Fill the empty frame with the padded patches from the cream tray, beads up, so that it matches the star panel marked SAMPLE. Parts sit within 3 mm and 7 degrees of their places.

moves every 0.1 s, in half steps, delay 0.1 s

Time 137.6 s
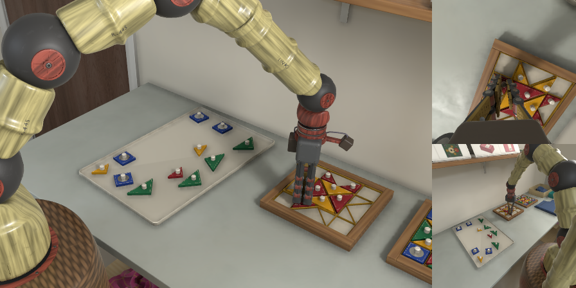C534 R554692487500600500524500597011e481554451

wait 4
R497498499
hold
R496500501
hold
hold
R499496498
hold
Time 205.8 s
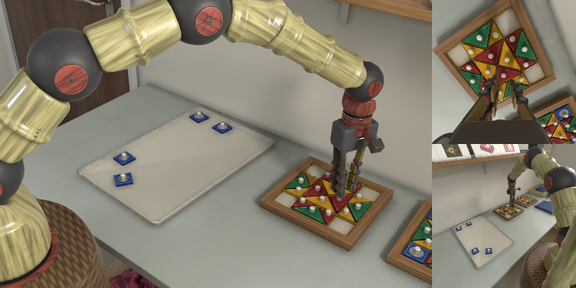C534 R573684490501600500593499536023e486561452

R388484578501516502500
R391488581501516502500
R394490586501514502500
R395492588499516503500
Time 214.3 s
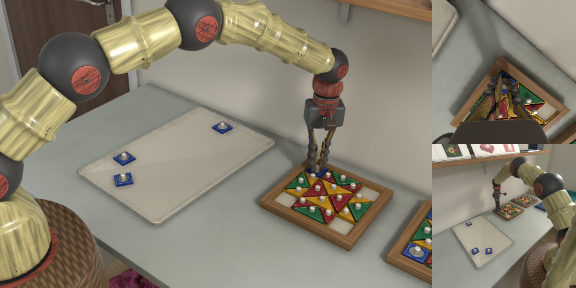C534 R568692521500600500600500502011e488576468

R499498498502500499513
hold
hold
hold
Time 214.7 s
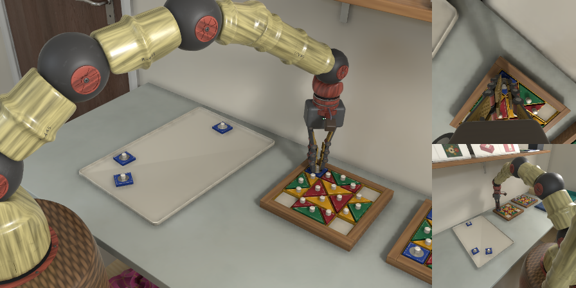C534 R568692521500600500600500502011e488576468

hold
hold
R498492497
R498478497
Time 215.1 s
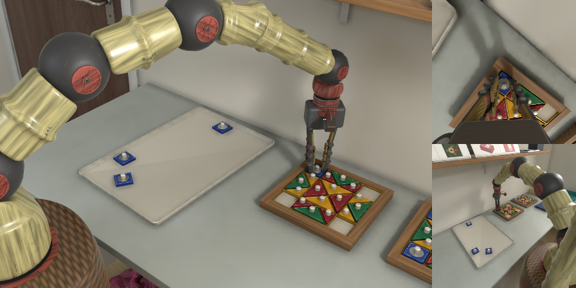C534 R568692521500600500600500502024e488576468

R493462497
R471456500
R440462499
R407468501500502500500
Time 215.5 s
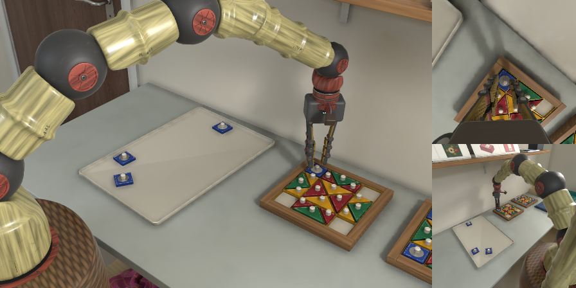C534 R565686521501600500600499502024e483568467

R385474503
R369478504499504503500
R361482507499504503500
R358486509499504503500
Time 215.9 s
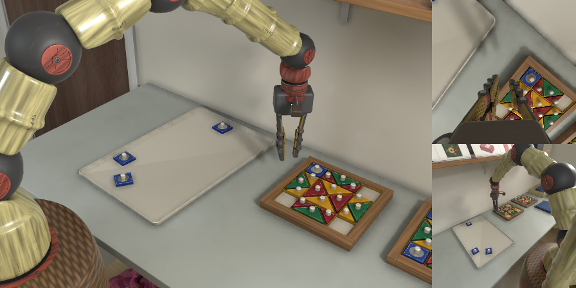C534 R541682522501600501600499500024e469552466

R355490512499504503500
R355492512499504503500
R356494513499504503500
R357496515499504503500
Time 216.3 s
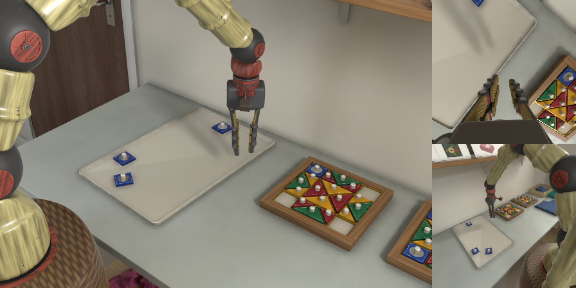C534 R512680525501600500600499497024e453542466

R356498518499504503500
R357500519499504503500
R359502523501504502500
R358506524501504502500
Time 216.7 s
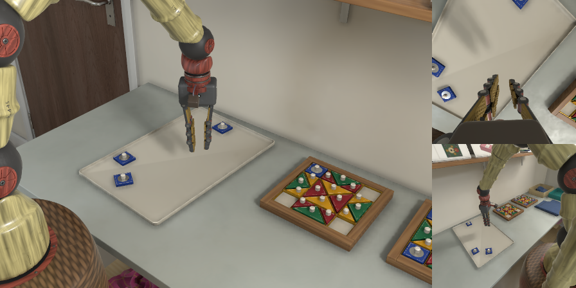C534 R483680529501600500600499494024e438536466

R359508525501504502500
R364512527499504503500
R374516527501504504500
R392522525501504504500
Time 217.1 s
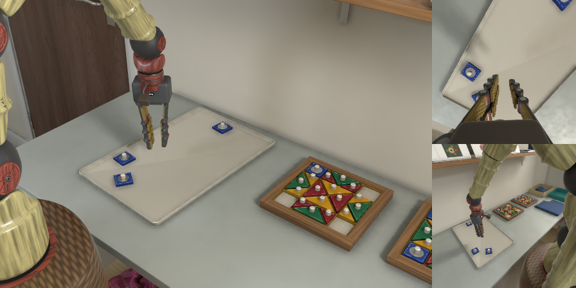C534 R455683534502600500600498491024e426535469

R412524519502504503500
R437526513
R458528509501502502500
R480528506
